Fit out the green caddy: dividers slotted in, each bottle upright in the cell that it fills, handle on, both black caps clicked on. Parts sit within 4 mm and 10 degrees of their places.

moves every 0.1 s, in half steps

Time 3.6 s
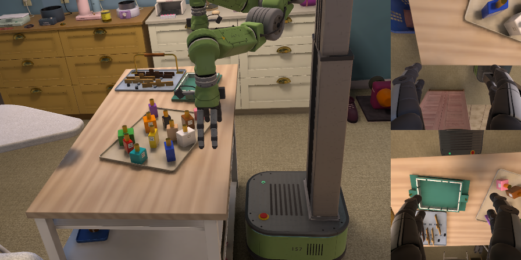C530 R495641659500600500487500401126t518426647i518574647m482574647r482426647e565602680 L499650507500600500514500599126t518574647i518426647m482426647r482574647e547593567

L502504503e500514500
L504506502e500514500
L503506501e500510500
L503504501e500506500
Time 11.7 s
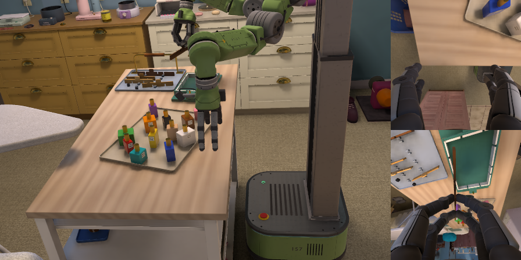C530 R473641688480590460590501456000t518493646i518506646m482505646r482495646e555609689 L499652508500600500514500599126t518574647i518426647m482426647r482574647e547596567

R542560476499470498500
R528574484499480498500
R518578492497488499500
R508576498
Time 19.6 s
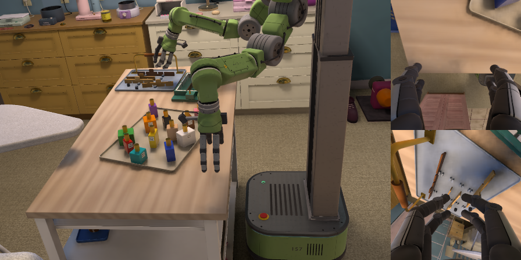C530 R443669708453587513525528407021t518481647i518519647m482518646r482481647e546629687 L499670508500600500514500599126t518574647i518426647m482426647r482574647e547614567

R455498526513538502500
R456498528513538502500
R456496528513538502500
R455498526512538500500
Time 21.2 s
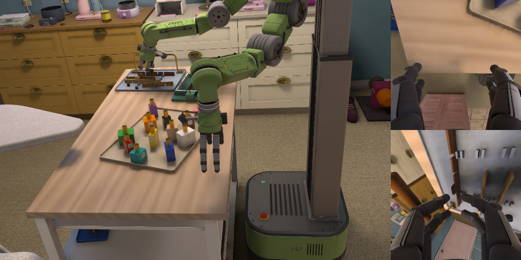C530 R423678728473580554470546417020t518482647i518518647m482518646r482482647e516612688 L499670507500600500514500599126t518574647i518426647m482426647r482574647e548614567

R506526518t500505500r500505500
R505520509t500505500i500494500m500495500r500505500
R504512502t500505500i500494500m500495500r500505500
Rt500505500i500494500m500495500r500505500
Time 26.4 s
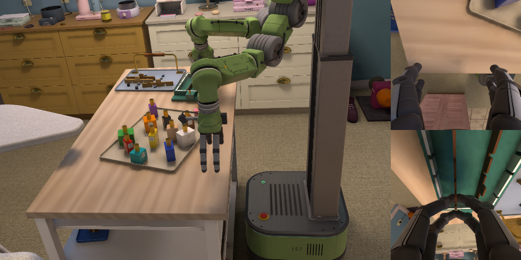C530 R497675687507592538403497524000t518494646i518507646m482505645r482495645e567623681 L499670507500600500514500599126t518574647i518426647m482426647r482574647e547614567

R500512504497498502500
R503516505497500502500
R504518502
R503516501
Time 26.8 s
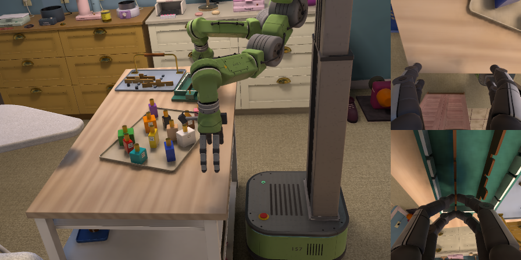C530 R497678687506593536403497523000t518494646i518507646m482505645r482495645e568624681 L499670507500600500514500599126t518574647i518426647m482426647r482574647e547614567

R503512501
hold
hold
hold
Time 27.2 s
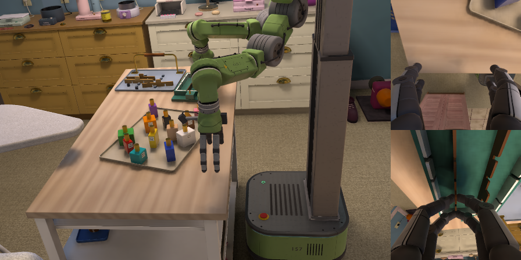C530 R497680687506593536403497523000t518494646i518507646m482505645r482495645e568624681 L499670507500600500514500599126t518574647i518426647m482426647r482574647e547614567

Rt500513493i500479489m500482490r500518490
R503498501t500499500i500499500m500499500r500501500
Ri500501500m500501500r500499500
Rt500499500i500502500m500501500r500499500
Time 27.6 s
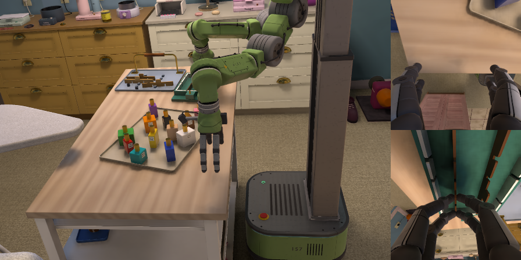C530 R497680687506593536403497523001t518491646i518509647m482507646r482493646e568624681 L499670507500600500514500599126t518574647i518426647m482426647r482574647e547614567

R502498503t500499499i500502499m500501499r500499499
R502492503t500498499i500502499m500502499r500498499
R501472502t500491500i500509499m500508500r500491500
R498454501500498500500t500491501i500509500m500510501r500490501
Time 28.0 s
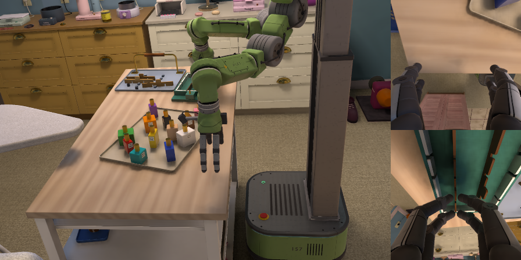C530 R497676687506593536403497523012t518486646i518514646m482511645r482489645e568624681 L499670507500600500514500599126t518574647i518426647m482426647r482574647e547614567

R488458503497488499500
R473476506497476499500m500505501r500495501
R463490508497466499500
R458498508497462499500
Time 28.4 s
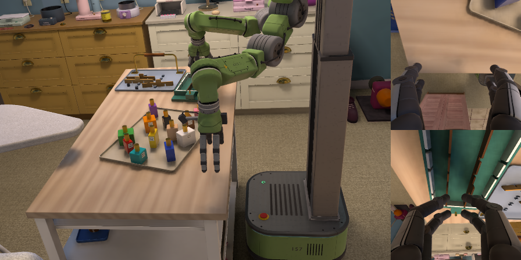C530 R492672688501593535400498509021t518482647i518519646m482517646r482482647e566623681 L499670507500600500514500599126t518574647i518426647m482426647r482574647e547614567

R457500509496460500500
R454502508496460500500m500501500
R456502507496460500500
R457502509497460499500
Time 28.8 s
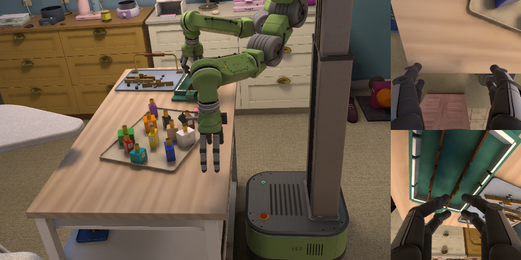C530 R481672690492595531403499477021t518482647i518519646m482518646r482482647e562625681 L499670507500600500514500599126t518574647i518426647m482426647r482574647e547614567

R457502509497460499500
R457502509496460500500
R456502507496460500500
R455502510497460499500
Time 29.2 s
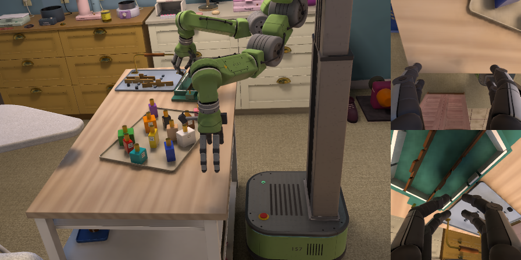C530 R471673691484595525413499451021t518482647i518519646m482519646r482482647e557626681 L499670507500600500514500599126t518574647i518426647m482426647r482574647e547614567

R455502510497460499500
R457502509496460498500
R456502507498460497500
R456502507499460498500
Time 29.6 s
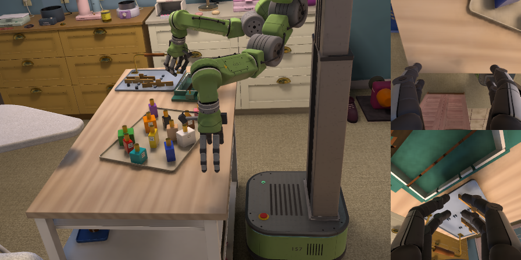C530 R462674692481596520427499431021t518482647i518519646m482519646r482482647e551625682 L499670507500600500514500599126t518574647i518426647m482426647r482574647e547614567

R457502509497460499500
R457502509496460498500
R455502510498462497500
R454500508498460497500
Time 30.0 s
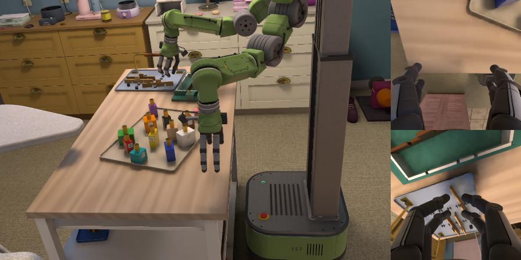C530 R451675693479597511452500412021t518482647i518519646m482519646r482482647e543623684 L499670507500600500514500599126t518574647i518426647m482426647r482574647e547614567

R454502508499460498500
R456502507499460498500
R455502510499460498500
R457504509501462497500
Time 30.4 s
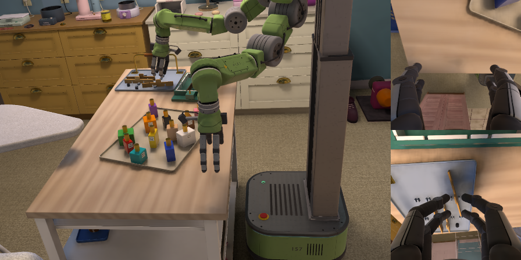C530 R441675695478598504479500402021t518482647i518519646m482519646r482482647e533620686 L499670507500600500514500599126t518574647i518426647m482426647r482574647e547614567

R460510507501466497500
R469512506499472498500
R482508506499482498500
hold
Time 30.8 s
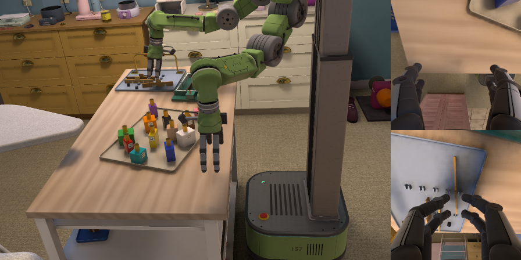C530 R436678696480598501496500400021t518482647i518519646m482519646r482482647e525616688 L499670508500600500514500599126t518574647i518426647m482426647r482574647e548614567

hold
hold
R503510501t500503500i500498500m500498500r500503500
R500524500499500503500t500505500i500495500m500495500r500505500
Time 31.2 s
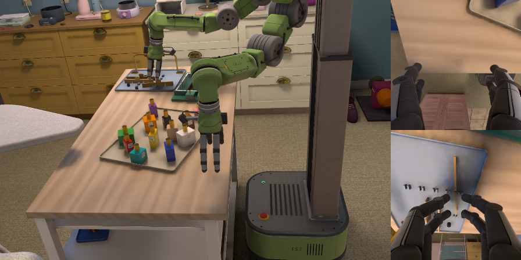C530 R436679696480598501496500400019t518483647i518518646m482518646r482483647e525616687 L499670507500600500514500599126t518574647i518426647m482426647r482574647e548614567

R501528502t500505500r500505500
R503522501t500505500i500495500m500495500r500505500 L501498502
R503512501t500505500i500495500m500495500r500505500
Rt500505500i500495500m500495500r500505500
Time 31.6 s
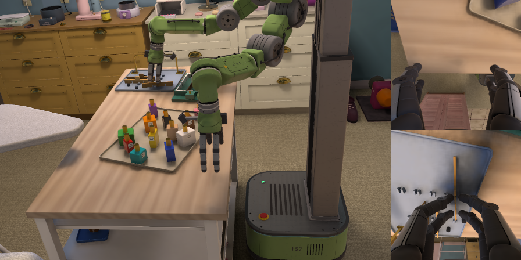C530 R436683696479598501496500400007t518490647i518512647m482512647r482489647e526617687 L499670508500600500514500599126t518574647i518426647m482426647r482574647e547614567

Rt500505500i500495500m500495500r500505500
Rt500505500i500495500m500495500r500505500
R503494501t500504500i500495500m500495500r500505500
R503470501t500505498i500493497m500494498r500506497
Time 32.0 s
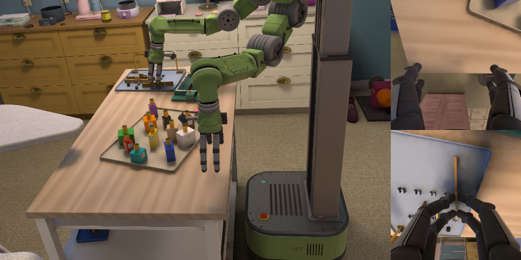C530 R436682695479598501496500400001t518493647i518510648m482507647r482493647e526617687 L499670508500600500514500599126t518574647i518426647m482426647r482574647e547614567

R511446496500502500500t500514492i500479488m500481489r500520489
R541436479501506502500t500523485i500467478m500469479r500531478
R576446460501510502500t500525484i500464476m500466476r500534476
R600466449499512503500t500525484r500534476
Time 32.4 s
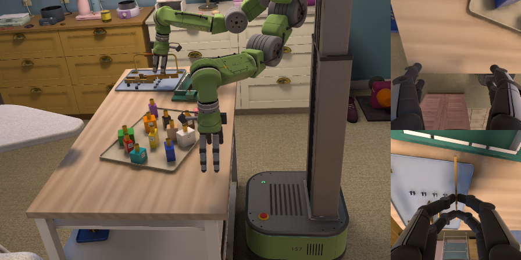C530 R443672691478597502492500400000t518495646i518508646m482505645r482496645e534620685 L499670508501600500514500599126t518574647i518426647m482426647r482574647e547614567

R602482445499514503500
R597496448499512503500t500524485
R587502454501512502500i500464476
R589506453501512502500
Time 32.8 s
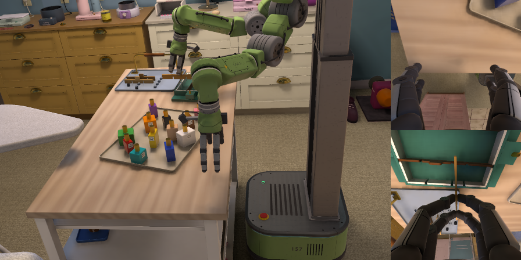C530 R465670680475597505482500402000t518495646i518508646m482505645r482496645e553625682 L499670507500600500514500599126t518574647i518426647m482426647r482574647e547614567

R592508451499512503500
R585512455499510503500
R571514463500508500500
R542512480500506500500
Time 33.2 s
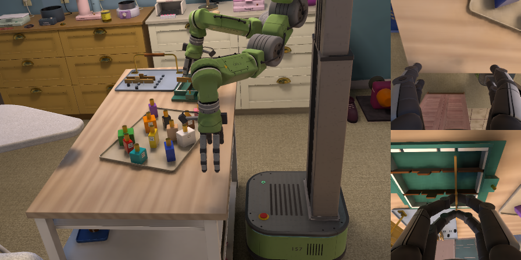C530 R480672671474596507476500403000t518495646i518508646m482505645r482496645e570627682 L499670507500600500514500599126t518574647i518426647m482426647r482574647e547614567

R517506493
hold
hold
R502506503498498501500
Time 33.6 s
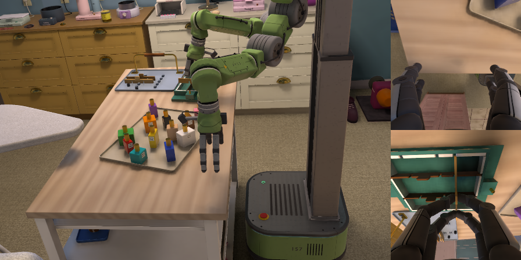C530 R481673671474596507475500403000t518495646i518508646m482505645r482496645e571627682 L499670508500600500514500599126t518574647i518426647m482426647r482574647e547614567

R505510504498496504500
R505512501498498504500
R503508501499502503500
R501508502499502498500
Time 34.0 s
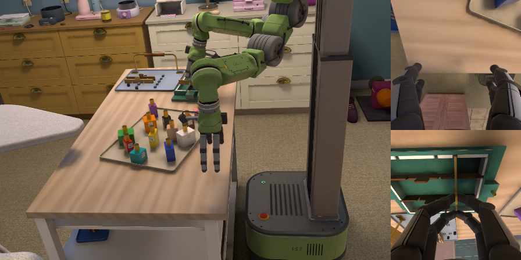C530 R481675671472596506475499403000t518495646i518508646m482505645r482496645e573628682 L499670508500600500514500599126t518574647i518426647m482426647r482574647e547614567

R501510502499500494500
R501510502498498492500
R500508500
R501510502498500497500
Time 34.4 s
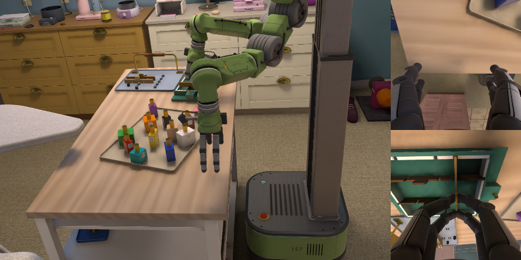C530 R481677671476597505476499403000t518495646i518508646m482505645r482496645e571628682 L499670508500600500514500599126t518574647i518426647m482426647r482574647e547614567

R499514503500500496500
R499516503500500496500
R501518502
hold
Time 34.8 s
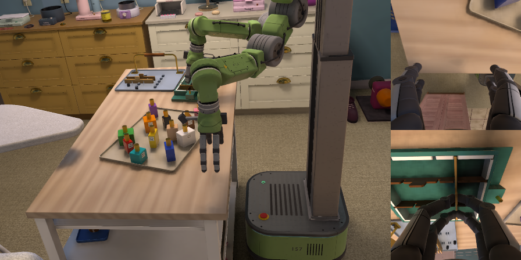C530 R481681671479598504476499403000t518495646i518508646m482505645r482496645e570628682 L499670508500600500514500599126t518574647i518426647m482426647r482574647e547614567

R503504501
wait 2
R503500501t500513493i500480490m500482490r500518490
R501498502t501500500i500499500m500499500r500501500
Rt500499500i500501500m500501500r500499500
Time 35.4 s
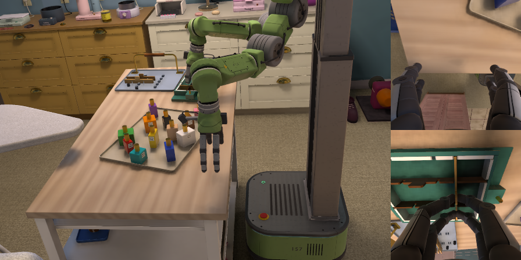C530 R481680671479598504476499403000t519494646i518508646m482506646r482495646e570628682 L499670508500600500514500599126t518574647i518426647m482426647r482574647e547614567

Rt500499500i500501500m500501500r500499500
R503498501t500499499i500501499m500501499r500499499
R503494501t500498499i500502499m500502499r500498499
R503472501t500491500i500509500m500508500r500491500
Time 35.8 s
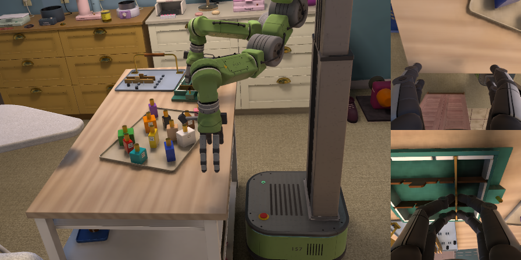C530 R481680671479598504476499403003t519491646i518511646m482508645r482493645e570628682 L499670508500600500514500599126t518574647i518426647m482426647r482574647e547614567

R496454505t500490500i500510500m500509501r500490501
R473456525498500504500t500492501i500506501m500508501r500491501
R444470551495498507500m500505501
R422482568493498508500
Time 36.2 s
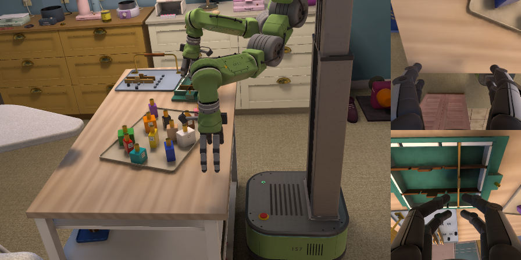C530 R475672676476597503477497403021t519482646i518519647m482517646r482483646e565626682 L499670507500600500514500599126t518574647i518426647m482426647r482574647e547614567

R412488576493498508500
R409492578494496510500
R409492578495496512500
R411492577494498513500
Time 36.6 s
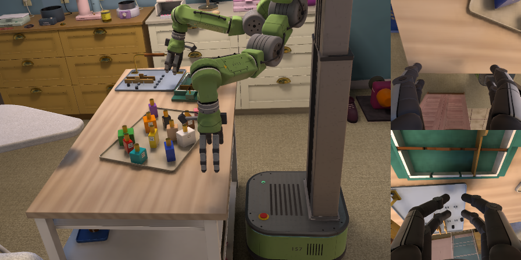C530 R456671691470595497479491403021t519481647i518518647m482518647r482482646e550624685 L499670508500600500514500599126t518574647i518426647m482426647r482574647e547614567

R410492580494498513500
R408492581493496511500
R409494578494496510500
R409494578495498512500
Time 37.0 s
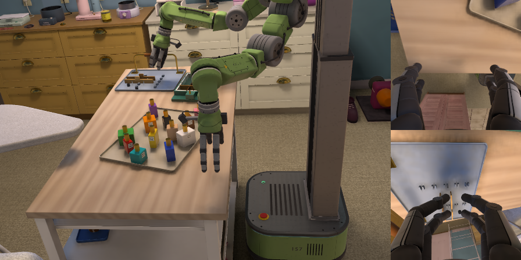C530 R437669707464593491483484403021t519481647i518518647m482518647r482482646e534619693 L499670508500600500514500599126t518574647i518426647m482426647r482574647e547614567

R411496577495498512500
R412500572493498511500
R418510562494498510500
R447532533
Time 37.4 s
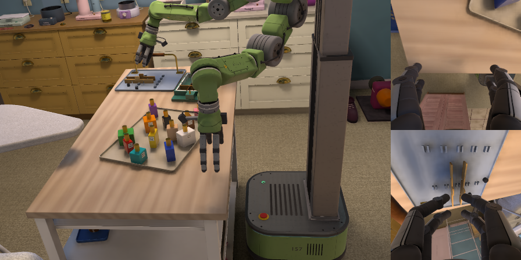C530 R418670721458590486485478403021t519481647i518518647m482518647r482482646e517607703 L499670508500600500514500599126t518574647i518426647m482426647r482574647e548614567

R477548504500500504500
R497538490
R502514492
hold
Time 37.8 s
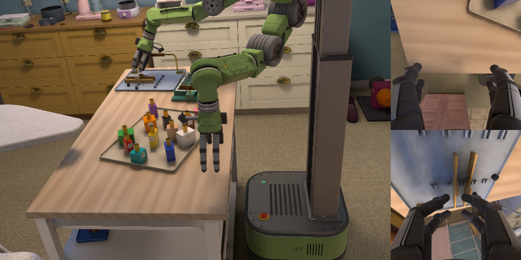C530 R415677721457589486486478403021t519481647i518518647m482518647r482482646e513605705 L499670508500600500514500599126t518574647i518426647m482426647r482574647e548614567

R504500500
R503500501t500503500i500497500m500497500r500502500
R502512496t500505500i500494500m500495500r500504500
R502522492t500505500m500495500
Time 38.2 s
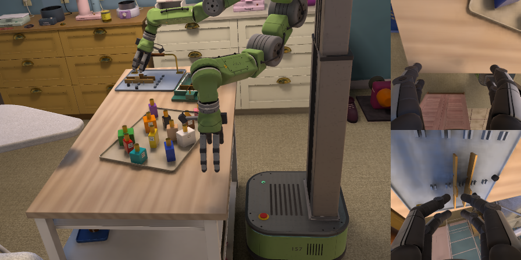C530 R415677721456589486486478403018t519483647i518517647m482517647r482483646e513605704 L499670508500600500514500599126t518574647i518426647m482426647r482574647e548614567

R502526492t500505500i500494500m500495500r500504500
R502520496t500505500i500494500m500495500r500504500
R503510501t500505500i500494500m500495500r500504500
Rt500505500i500494500m500495500r500504501
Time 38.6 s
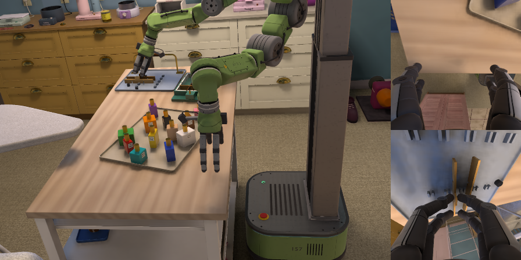C530 R415682720457589486486478403003t519490647i518509647m482510647r482488646e512604704 L499670508500600500514500599126t518574647i518426647m482426647r482574647e548614567

Rt500505500i500495499m500495500r500504500
Rt500500499i500499499m500495500r500505500
R502498499t500502499i500497498m500499499
Rt500512495i500483492m500486493r500514494
